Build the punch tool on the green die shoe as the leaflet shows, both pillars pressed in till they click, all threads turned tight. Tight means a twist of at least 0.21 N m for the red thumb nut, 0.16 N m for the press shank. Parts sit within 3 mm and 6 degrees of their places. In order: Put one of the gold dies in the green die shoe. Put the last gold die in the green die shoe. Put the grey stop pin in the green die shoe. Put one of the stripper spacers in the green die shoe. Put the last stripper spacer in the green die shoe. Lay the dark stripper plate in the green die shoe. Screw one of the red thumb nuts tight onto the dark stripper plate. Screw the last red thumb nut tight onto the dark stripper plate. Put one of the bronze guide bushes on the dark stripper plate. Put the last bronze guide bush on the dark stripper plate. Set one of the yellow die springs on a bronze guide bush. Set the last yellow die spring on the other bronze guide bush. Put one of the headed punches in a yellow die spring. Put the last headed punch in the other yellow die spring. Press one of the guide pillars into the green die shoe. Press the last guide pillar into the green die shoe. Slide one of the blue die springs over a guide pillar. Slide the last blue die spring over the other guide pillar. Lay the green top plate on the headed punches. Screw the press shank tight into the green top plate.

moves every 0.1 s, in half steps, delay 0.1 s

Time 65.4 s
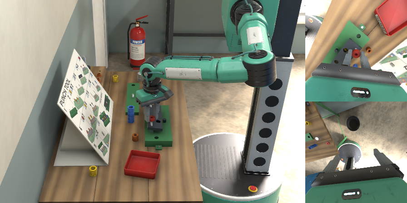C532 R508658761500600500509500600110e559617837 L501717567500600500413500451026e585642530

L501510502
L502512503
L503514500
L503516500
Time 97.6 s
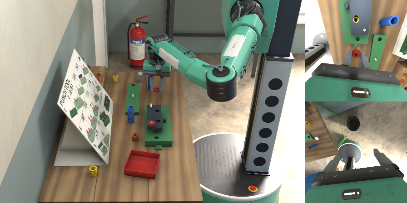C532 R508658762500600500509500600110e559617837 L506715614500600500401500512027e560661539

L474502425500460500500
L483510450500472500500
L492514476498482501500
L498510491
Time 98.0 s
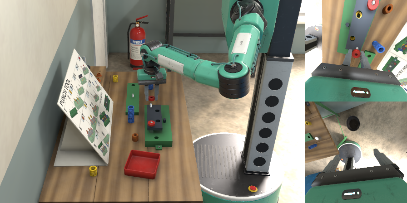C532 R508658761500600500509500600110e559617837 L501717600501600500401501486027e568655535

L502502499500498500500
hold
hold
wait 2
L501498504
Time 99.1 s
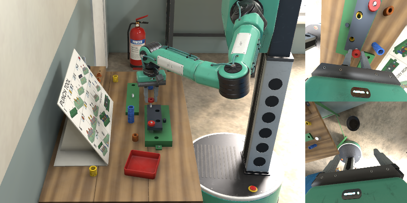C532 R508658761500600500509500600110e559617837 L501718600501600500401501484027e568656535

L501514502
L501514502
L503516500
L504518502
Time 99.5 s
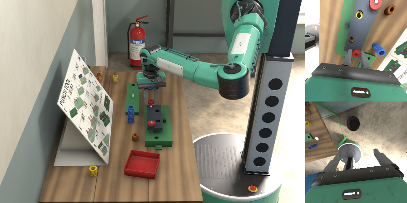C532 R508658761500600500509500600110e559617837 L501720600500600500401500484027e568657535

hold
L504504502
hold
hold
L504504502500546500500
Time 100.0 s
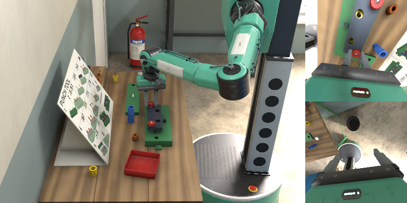C532 R508658761500600500509500600110e559617837 L501722600500600500401500484027e568657536

L504504502500594500500
L504504502502616499500
L504504502502616499500
L504504502500616500500
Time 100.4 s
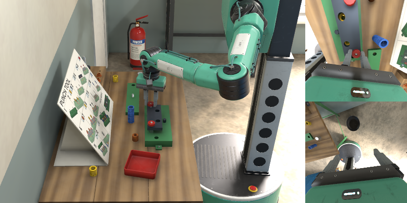C532 R508658762500600500509500600110e559617837 L501722600500600500407500537027e568657536

L503504500500616500500
L504504499499618498500e496496501
L504504499499618498500
L503502500499618498500
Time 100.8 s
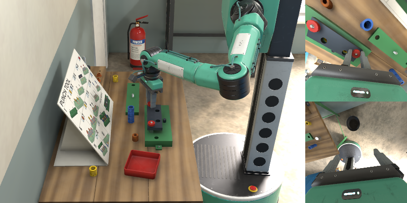C532 R508658762500600500509500600110e559617837 L501722600500600500466500594027e568656535

L503502500499616498500
L503502500499616498500
L503502500499618498500
L503502500499618498500
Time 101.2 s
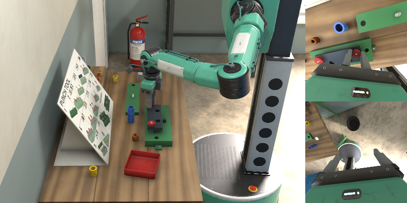C532 R508658761500600500509500600110e559617837 L501723600500600500548500587027e568656535

L503502500500618500500
L503502500500618500500e496496501
L503502500498618501500
L501502502500616500500
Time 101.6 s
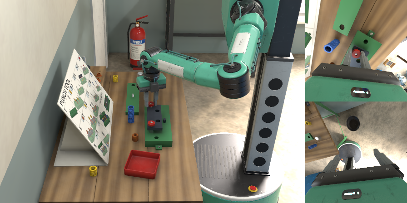C532 R508658762500600500509500600110e559617837 L501723600500600500598500521027e568655535

L501502502500616500500
L501502502500618500500
L501502502500618500500
L501502502500620500500
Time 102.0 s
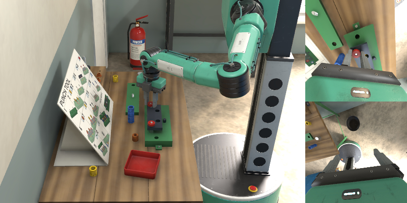C532 R508658761500600500509500600110e559617837 L501723600500600500581500441027e568655535

L501502502500618500500
L501502502500618500500e494492499
L502502503500610500500
L502502503500570500500
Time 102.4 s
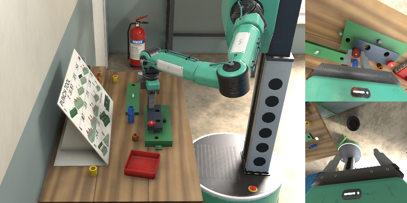C532 R508658761500600500509500600110e559617837 L501723600500600500507500400027e567654535

hold
hold
hold
L503502500500452500510
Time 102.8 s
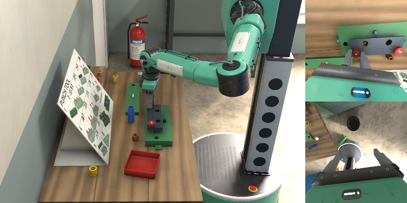C532 R508658761500600500509500600110e559617837 L501723600500600500477500403027e567654535

L504502502500402500500
L504502502500380500500
L503498500500378500500
L503498500500378500500
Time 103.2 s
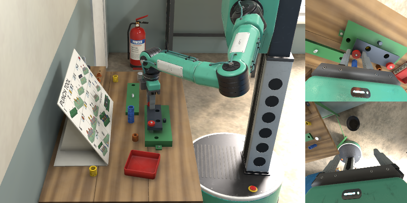C532 R508658762500600500509500600110e559617837 L501723600500600500533500406037e567654535

L503498500500378500500
L501498502500378500500
L500498500500378500500
L500498500500376500500
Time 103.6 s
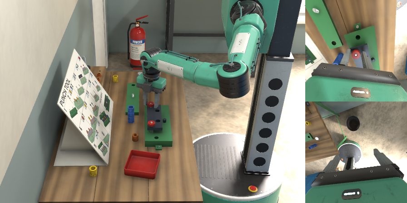C532 R508658761500600500509500600110e559617837 L501723600500600500594500466037e568655535

L503498500500378500500e497500502
L503498500500378500500
L503498500500380500500
L503498500500376500500
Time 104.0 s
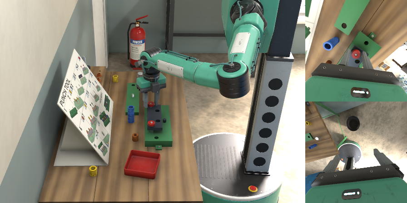C532 R508658761500600500509500600110e559617837 L501723600500600500586500552037e568655535

L501498502500376500500
L501498502500380500500
L502498499500378500500
L502498499500378500500e496498501
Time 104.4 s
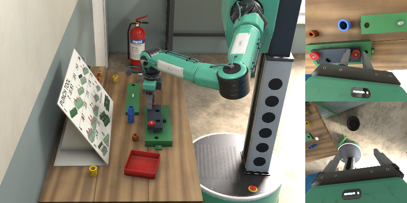C532 R508658761500600500509500600110e559617837 L501723600500600500512500599037e568656535

L503498500500378500500
L503498500500378500500
L503498500500378500500
L503498500500376500500
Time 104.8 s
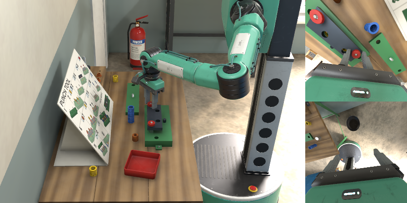C532 R508658762500600500509500600110e559617837 L501723600500600500431500572037e568656535

L501498502500378500500
L501498502500378500500
L501498502500394500463
L503498500498476501500
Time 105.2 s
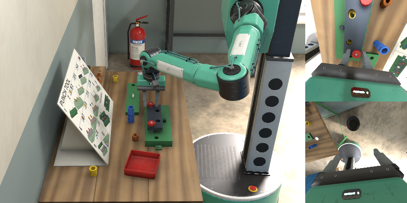C532 R508658761500600500509500600110e559617837 L501723600500600500400500491037e568658536

L503500500500568500500
L503500500500614500500e494496502
L503498500500620500500
L503498500500622500500
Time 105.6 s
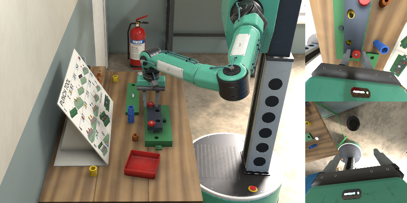C532 R508658761500600500509500600110e559617837 L501723600500600500401500515027e568657536

L503498500500624500500
L503498500500622500500
L503498500500622500500
L503498500500620500500e496494501
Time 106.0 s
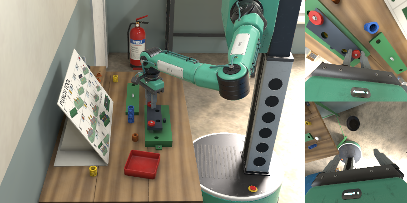C532 R508658761500600500509500600110e559617837 L501723600500600500451500587027e568657535

L503498500500622500500
L503498500500622500500
L503498500500620500500
L503498500500622500500
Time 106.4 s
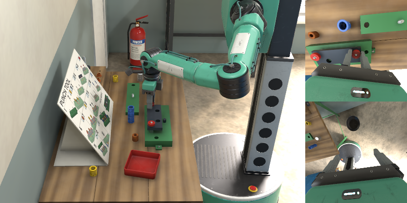C532 R508658762500600500509500600110e559617837 L501723600499600500536500593027e568656535

L501498502500622500500
L503498500500622500500
L503498500500624500500
L503498500499620498500e493492500
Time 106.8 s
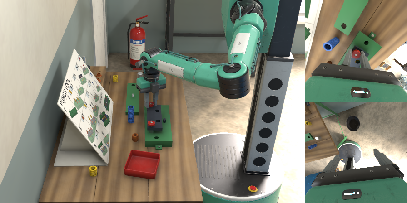C532 R508658761500600500509500600110e559617837 L501723600499600500595501530027e568656535

L504498502500622500500
L504498502500622500500
L504498502500622500500
L504498502500622500500
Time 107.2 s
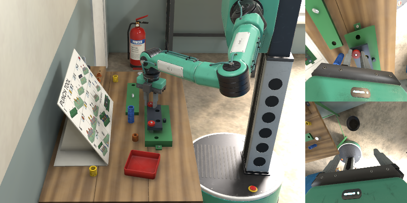C532 R508658761500600500509500600110e559617837 L501723600500600500583501445027e568654535

L504498502500622500500
L504498502500622500500
L504498502500616500500
L503498500500574500500
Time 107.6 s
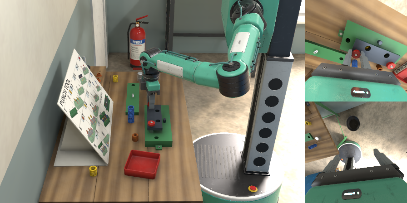C532 R508658761500600500509500600110e559617837 L501723600500600501520501402027e568654535

hold
hold
hold
L503498500500450500510
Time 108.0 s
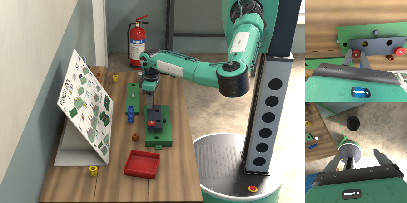C532 R508658762500600500509500600110e559617837 L501723600500600500477500403027e567654535

L503498500500400500500
L503498500500380500500
L503498500498378501500e496498501
L501496502498378501500
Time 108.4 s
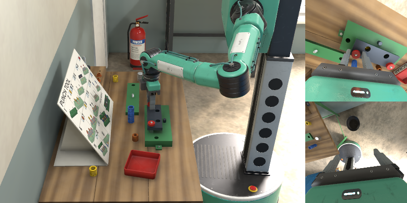C532 R508658761500600500509500600110e559617837 L501724600500600501533501406037e568655535

L501496502500378500500
L501498502500378500500
L501498502500378500500
L503500500500378500500
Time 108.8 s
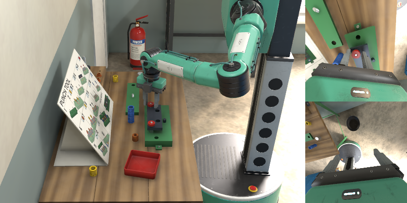C532 R508658761500600500509500600110e559617837 L501723600500600500594500467037e568655535

L503498500500380500500
L503498500500378500500
L501498502500378500500
L500498500500378500500
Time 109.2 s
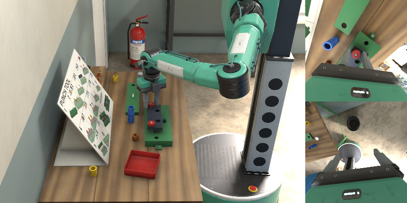C532 R508658761500600500509500600110e559617837 L501723600500600500585500552037e568656535

L502498499500376500500e496496501
L503498500500378500500
L503498500498378501500
L503500500500378500500
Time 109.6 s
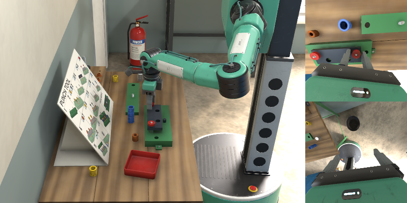C532 R508658761500600500509500600110e559617837 L501723600500600500512500599037e568655535

L501498502500378500500
L501498502500378500500
L503498500500380500500
L503498500500378500500
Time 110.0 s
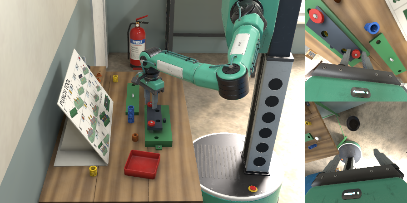C532 R508658761500600500509500600110e559617837 L501723600500600500430501572037e568657536

L503498500498378501500
L501498502498378501500
L501498502501394502463
L502498499501478502500e498496501
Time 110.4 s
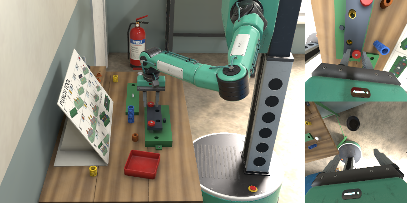C532 R508658761500600500509500600110e559617837 L501723600501600499400500490037e568658536

L503498500500566500500
L503498500500614500500
L503498500500624500500
L503498500500624500500
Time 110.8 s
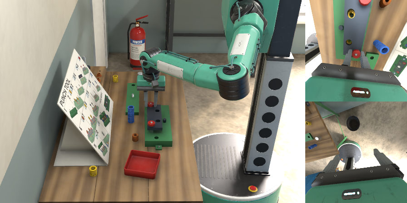C532 R508658762500600500509500600110e559617837 L501723600500600500401500515026e568657536

L502498499500622500500
L502498499500620500500
L502498499500622500500e496496501
L501498502500622500500
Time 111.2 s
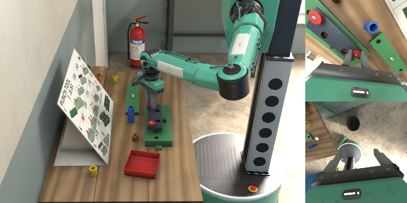C532 R508658762500600500509500600110e559617837 L501723600500600500450500587026e568657535

L501498502500622500500
L501498502500622500500
L501498502500624500500
L501498502500622500500e496496501
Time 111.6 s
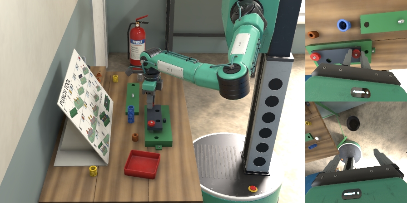C532 R508658761500600500509500600110e559617837 L501723600500600500536500593026e568656535

L501498502500622500500
L501498502500622500500
L502498503501622502500
L502498503501624502500
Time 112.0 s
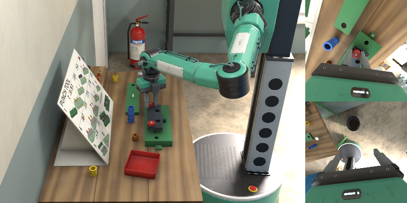C532 R508658761500600500509500600110e559617837 L501723600500600500595500531026e568655535

L502498503500622500500
L502498503500622500500
L502498503500620500500e494492499
L504498502500622500500
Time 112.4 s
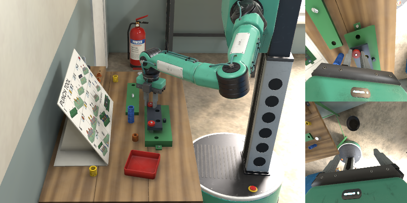C532 R508658761500600500509500600110e559617837 L501724600500600500583500445026e568655535

L504498502500622500500
L504498502500624500500
L504498502502614499500
L504498502502572499500
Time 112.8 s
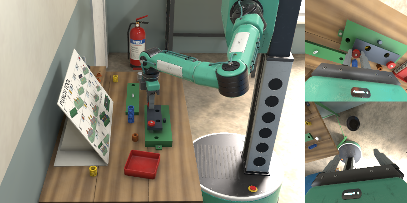C532 R508658761500600500509500600110e559617837 L501724600500600500509500400026e567654535

hold
L504498502500504500500
hold
hold
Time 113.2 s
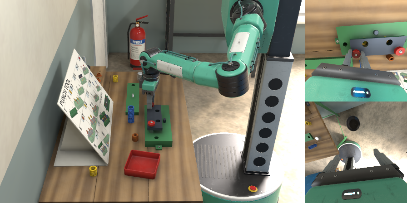C532 R508658761500600500509500600110e559617837 L501724600500600500477500403026e567654535

L504498502500450500510
L504498502500400500500
L504498502501378502500
L503498500501376502500
